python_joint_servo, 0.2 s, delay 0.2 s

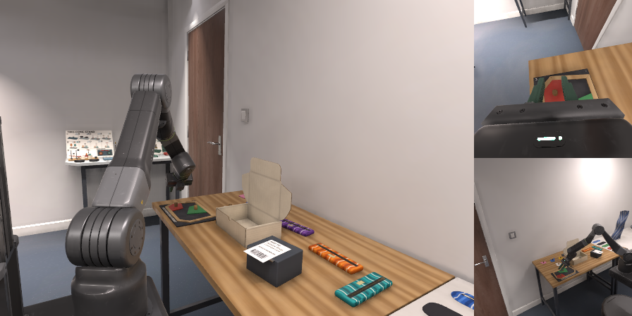R joints -59 50 70 56 24 110, 395 633 898, 7 76 -65, 100 -10 0, 34. Torso joints 414. Base. Camera 22 -594 1250, 49 86 -16, 87 -49 2
arm.servo_j([-1.032, 0.868, 1.213, 0.969, 0.410, 1.920])
arm.gripper.move(0.034)
torso.move(0.414)
base.move(0.000, 0.000, 0.000)

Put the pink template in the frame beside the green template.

arm.servo_j([-1.033, 0.871, 1.211, 0.967, 0.409, 1.922])
base.move(0.000, 0.009, 0.000)
